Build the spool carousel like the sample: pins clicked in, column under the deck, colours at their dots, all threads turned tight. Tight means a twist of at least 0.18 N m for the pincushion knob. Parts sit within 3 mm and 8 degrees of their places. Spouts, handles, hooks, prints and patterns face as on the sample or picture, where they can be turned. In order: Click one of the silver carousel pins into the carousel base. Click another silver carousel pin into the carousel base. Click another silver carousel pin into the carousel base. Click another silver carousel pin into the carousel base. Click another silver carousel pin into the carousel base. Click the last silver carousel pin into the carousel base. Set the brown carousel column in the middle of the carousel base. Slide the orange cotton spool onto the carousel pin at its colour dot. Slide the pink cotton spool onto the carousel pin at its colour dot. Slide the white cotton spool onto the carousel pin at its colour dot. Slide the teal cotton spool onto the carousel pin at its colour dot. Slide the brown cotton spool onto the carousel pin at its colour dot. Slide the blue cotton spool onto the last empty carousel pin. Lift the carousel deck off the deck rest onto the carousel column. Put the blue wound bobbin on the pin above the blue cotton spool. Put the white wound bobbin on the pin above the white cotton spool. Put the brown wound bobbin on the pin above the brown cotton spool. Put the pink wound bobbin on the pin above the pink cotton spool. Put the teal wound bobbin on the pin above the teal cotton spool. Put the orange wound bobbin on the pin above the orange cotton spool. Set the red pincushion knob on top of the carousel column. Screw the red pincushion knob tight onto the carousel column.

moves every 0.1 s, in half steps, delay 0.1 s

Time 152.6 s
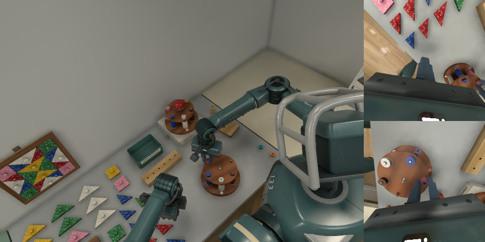C550 R497746397500600500407500535019e564683428 L466735339500600499521500598000e442672269

R500516500
R500510500
hold
hold
R500500500500500500515
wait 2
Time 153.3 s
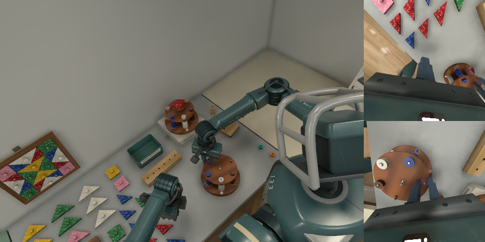C550 R497749397500600500407500535019e564684428 L466735339500600499521500598000e442672269

hold
hold
hold
R500496500
R500480500
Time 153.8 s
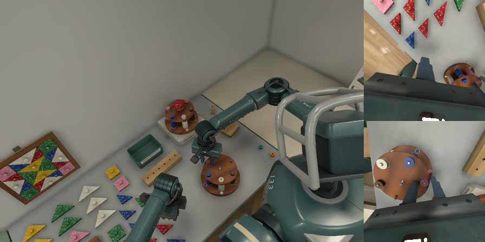C550 R497749397500600500407500535034e564684428 L466735339500600499521500598000e442672269

R507462502
R537460517
R571468536e570474538
R594482546e591480541
R599492547
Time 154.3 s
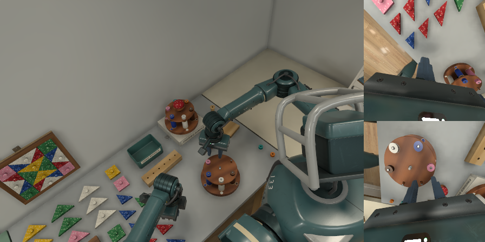C550 R507741401499600500407499536034e572680433 L466735339500600499521500598000e442672269

R598500545
R599502547
R601500547
R601500547501500498500
R598508545
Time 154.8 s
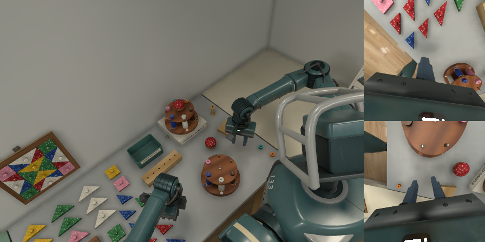C550 R531741412499600500407499535034e601678440 L466735339500600500521500598000e442672269

R596520546
R587542542
R575564535e574514481
R553582524
R533590514
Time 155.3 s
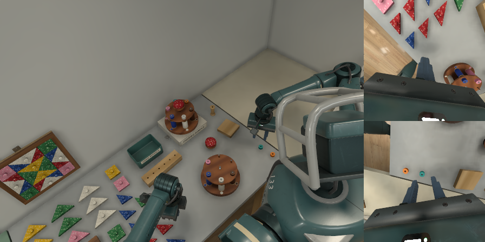C550 R556751424500600500407500536034e627681436 L466735339500600499521500598000e442672269

R514578507
R502554501
R500526500
R500508500
hold
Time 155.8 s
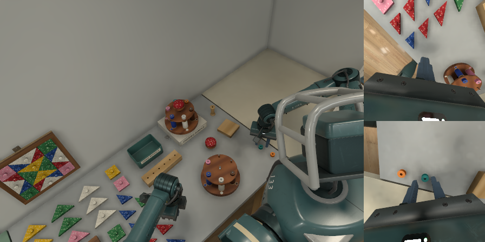C550 R559766425500600500407500536034e629687435 L466735339500600499521500598000e442672269

hold
R498510499
R496522499
R496526499
R498520500
R500512500500498500500
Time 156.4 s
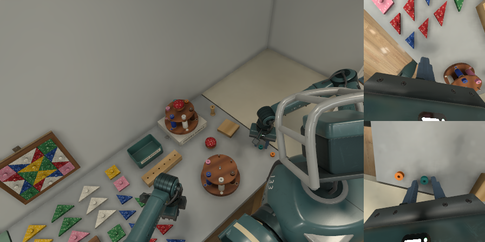C550 R558769425500600500407500536034e628689436 L466735339500600499521501598000e442672269

hold
hold
R500500500500500500481
hold
hold
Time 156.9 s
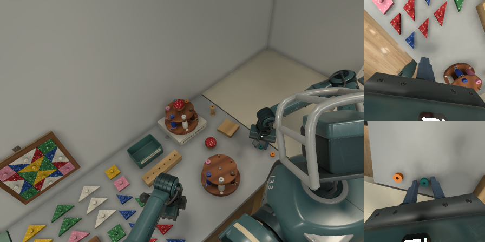C550 R558771425500600500406500535028e627689436 L466735339500600499521500598000e442672269

hold
hold
hold
R500500500500500500494
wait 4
R500478500
R500452500
R498420499
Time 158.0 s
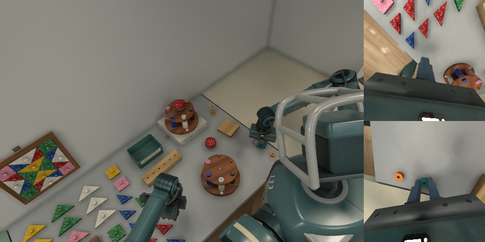C550 R558768425500600500406500535019e628689436 L466735339500600499521501598000e442672269

R493402496e504460501
R474396488e485456508
R456404480
R434426467500502498500
R415450460
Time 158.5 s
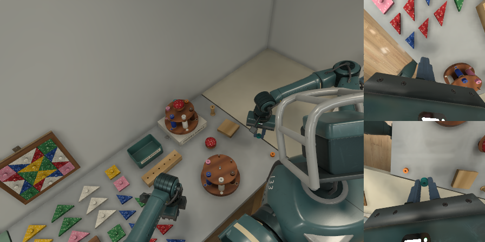C550 R552743422500600500406500535019e626679437 L466735339500600499521501598000e442672269

R404474454
R399490451
R398500450e388496498
R401502451499500502500e389496487
R401504453
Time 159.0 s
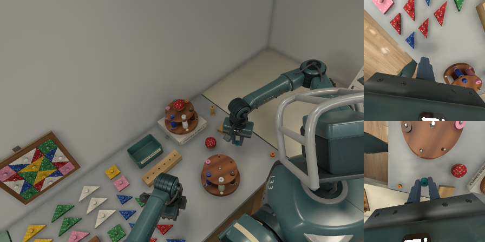C550 R526739410501600500407501536019e597677439 L466735339500600499521501598000e442672269

R406508454
R429516464
R455520478
R481514490
hold
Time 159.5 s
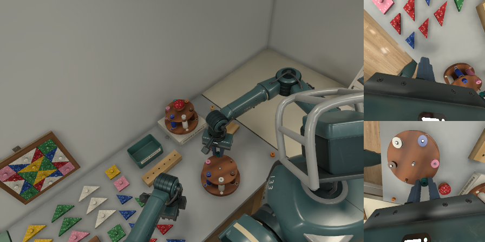C550 R508742401501600500407501536019e575679434 L466735339500600499521501598000e442672269

R500500502
R500500502
R500500502
R504506509
R511512518
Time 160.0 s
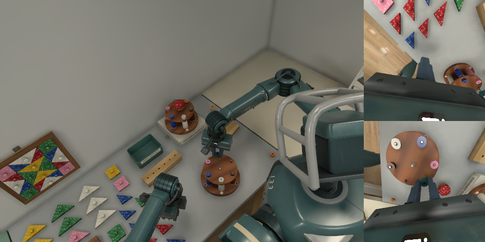C550 R507742401500600500407500536019e574679433 L466735339500600499521500598000e442672269

R508516515
R504516507
R500518502
R500518500
R500518500
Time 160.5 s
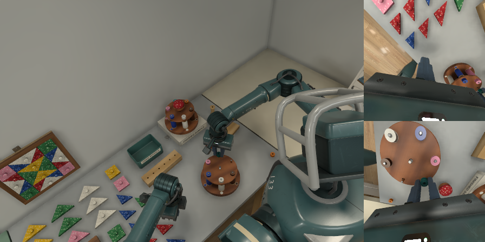C550 R509746403500600500407500536019e576681434 L466735339500600499521500598000e442672269

R500516500
R500510500
R500504500
hold
hold
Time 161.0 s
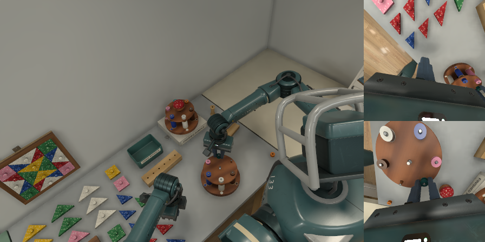C550 R509749403500600500407500536019e576683434 L466735339500600499521500598000e442672269

hold
hold
R500500500500500500515
hold
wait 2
R500490500
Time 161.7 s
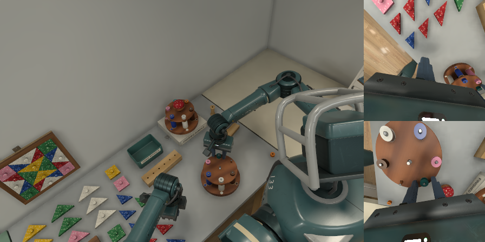C550 R509749403500600500407500536034e576683434 L466735339500600499521501598000e442672269

R500472500
R519460503
R554462509
R582472514
R595486517
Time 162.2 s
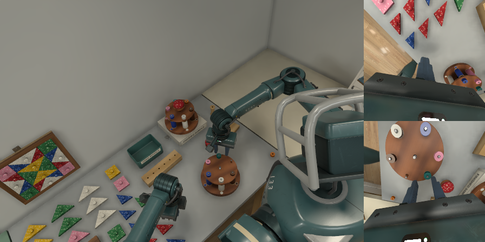C550 R514742404500600500406500535034e581679436 L466735339500600500521500598000e442672269

R600496520
R600500520e604492511
R601500518
R601500518
R601508518
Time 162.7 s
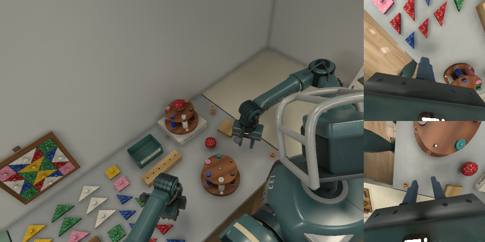C550 R540740409500600500407500536034e608677440 L466735339500600500521500598000e442672269

R598518518
R591536516
R578556515
R561574511501500498500
R539586507
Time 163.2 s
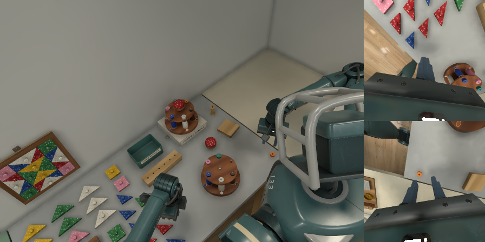C550 R564748413500600500407500536034e636681433 L466735339500600500521500598000e442672269

R519582503e503522497
R506560500e490516502
R502534500e493506504
R500514500e496506501
Re500502500
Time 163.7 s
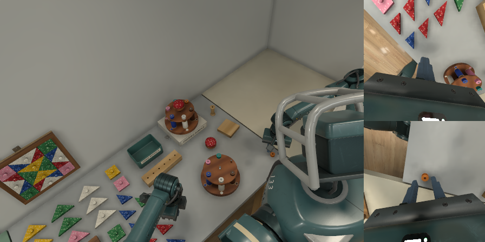C550 R570765414500600500407500536034e638686432 L466735339500600499521500598000e442672269

R500500500
hold
R498506499
R498518499
R498526499
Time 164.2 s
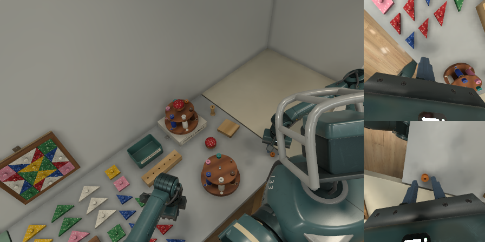C550 R570766414500600500407500536034e638687432 L466735339500600500521500598000e442672269

R498524499500498502500
R500516500
R500508500
hold
hold
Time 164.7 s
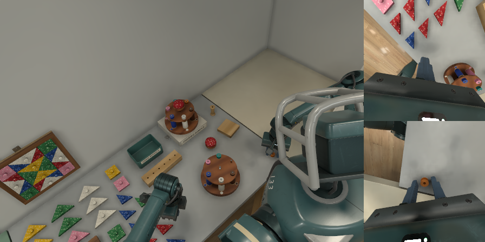C550 R569771414499600500406499535034e637689432 L466735339500600499521501598000e442672269

R500500500500500500481
hold
hold
hold
hold
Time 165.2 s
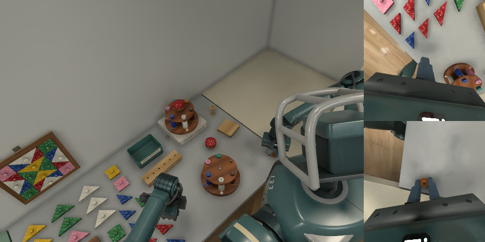C550 R569771413499600500406499535019e637689432 L466735339500600499521501598000e442672269

hold
R500500500500500500496
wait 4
R500478500
R500454500
R498426500
R491406498500502498500
R477400491e486462510
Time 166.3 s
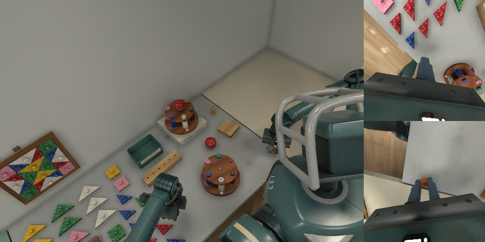C550 R569762414499600500406499535018e639686431 L466735339500600499521501598000e442672269

R461404483
R436422475498500500500
R417448465
R406472462e379482529
R401486459
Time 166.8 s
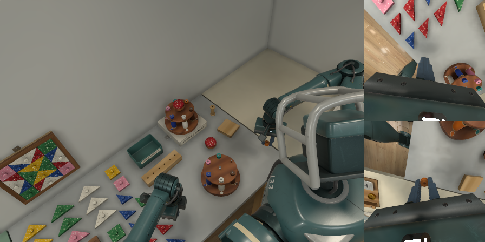C550 R557740408500600500407500536018e625678437 L466735339500600499521501598000e442672269

R398496458
R398500458
R401506459
R408510462
R431516470
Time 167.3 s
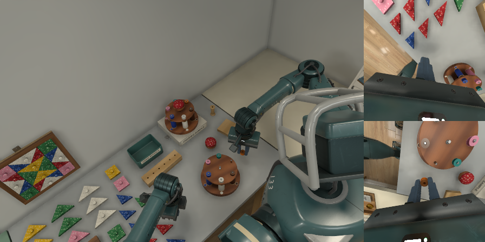C550 R530739398501600500407501536018e592677439 L466735339500600499521501598000e442672269

R456518482
R480512493
hold
R500502500
hold
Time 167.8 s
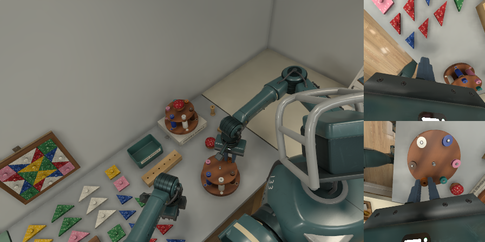C550 R519742393500600500407500536018e580679436 L466735339500600499521501598000e442672269

hold
hold
R506504509
R512510514
R511514512
R505516505
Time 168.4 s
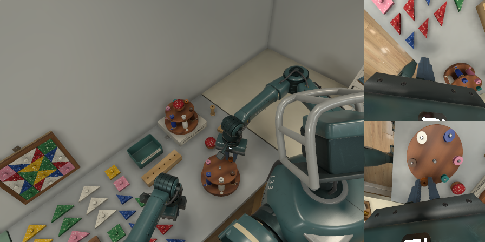C550 R521744395500600500407500536018e582680436 L466735339500600499521501598000e442672269

R500518502
R498518500
R500518500e498504499
R500516500e498502500 Le499504496
R500510500
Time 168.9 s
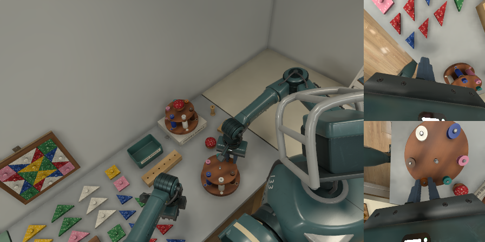C550 R521748396500600500407500536018e583682437 L466735339500600499521501598000e442672269

hold
hold
hold
hold
R500502500500500500516
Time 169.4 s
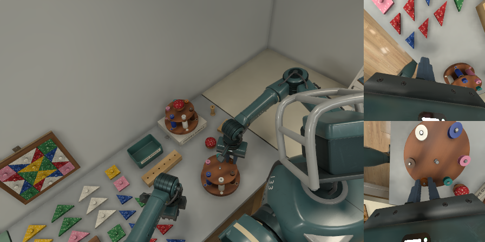C550 R521749396500600500407500536018e583682436 L466735339500600500521500598000e442673268

hold
hold
hold
R500496500
R500478500
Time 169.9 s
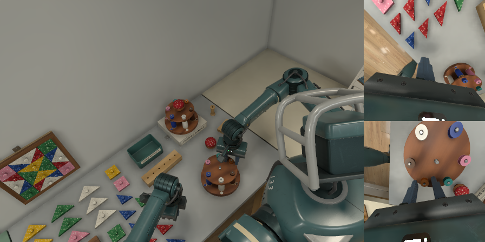C550 R521749396500600500407500536034e583682437 L466735339500600499521501598000e442673269

R498462507
R480462536
R464472569500500500536
R454484588
R449494593
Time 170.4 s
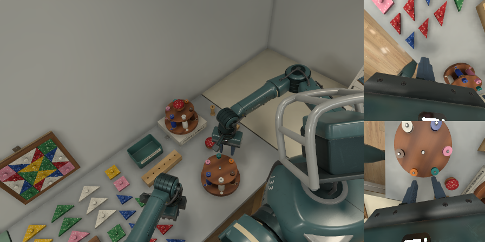C550 R516741405500600500407500536040e584679437 L466735339500600499521500598000e442673269

R449506591
R452518588
R458540579
R467560564
R481560538
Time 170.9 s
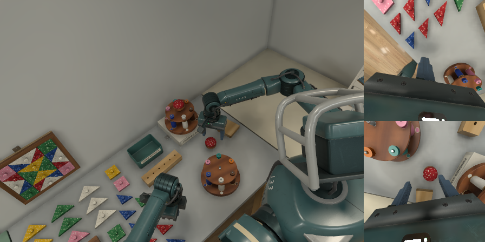C550 R504746428500600499407500536070e578681435 L466735339500600499521501598000e442673269

R492548517
R497526503
R500510500
hold
hold
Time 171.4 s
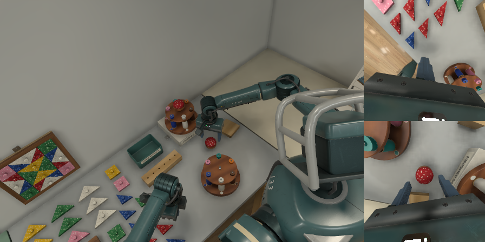C550 R502755432500600500406500535070e576687434 L466735339500600499521500598000e442673269

R498516499
R497534497500500498500
R498552499
R500556500
R500548498
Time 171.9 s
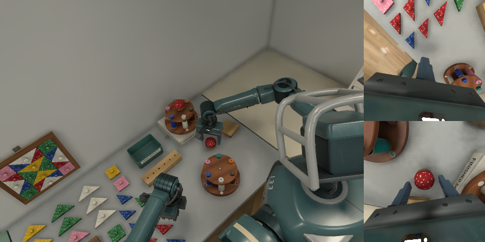C550 R501763432501600500407501535070e574690433 L466735339500600499521500598000e442673269

R500532500
R500516500
hold
hold
R500498500500500500476
hold
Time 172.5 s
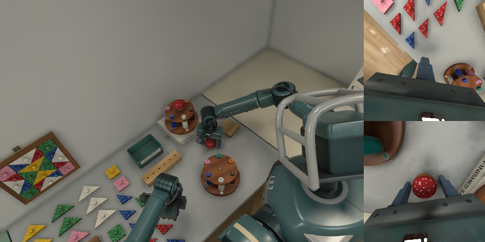C550 R501768431500600500406501535070e573694432 L466735339500600499521500598000e442673269

hold
hold
hold
hold
R500500500500500500493
R500500500500500500504
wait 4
R500482500
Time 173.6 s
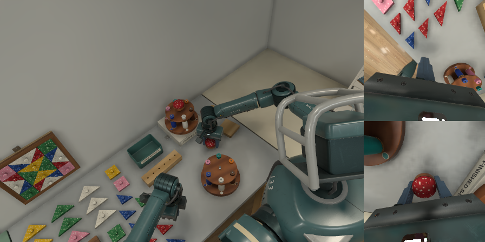C550 R501768431500600500406501535051e573694432 L466735339500600499521500598000e442673269

R500460500e501472506
R500432498
R501414496
R502406483500498500500
R504408466500494500500
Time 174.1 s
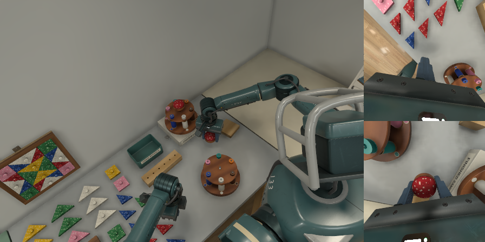C550 R502753431500600500406500535051e575686433 L466735339500600499521500598000e442672269

R507422445500490500500
R508440426500488500500
R510464411500486500500
R510482402500486500500
R512494400500484500500
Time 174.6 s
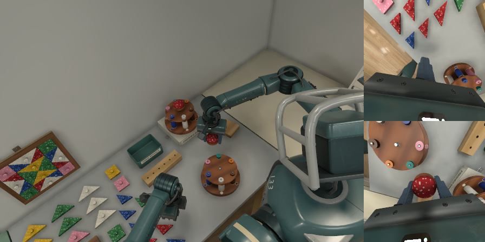C550 R504737412500600501403500526051e576677434 L466735339500600499521501598000e442672269

R512500400500484500500
R511504404500484498500
R510510411498486499500
R507516432498490500500
R506518459500494500500
